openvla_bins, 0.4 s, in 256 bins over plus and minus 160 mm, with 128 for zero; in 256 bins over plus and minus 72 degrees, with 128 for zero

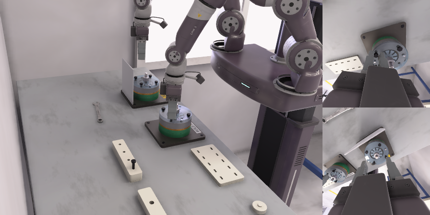R -83 -224 1407, -6 88 47, -8 -48 88, 56. L 37 22 1176, -5 88 48, 4 -47 88, 20. Base. Camera 1527, 6 -88 -47

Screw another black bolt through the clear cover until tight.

128 128 128 128 128 128 152 128 128 128 132 54 88 54 128 128 128
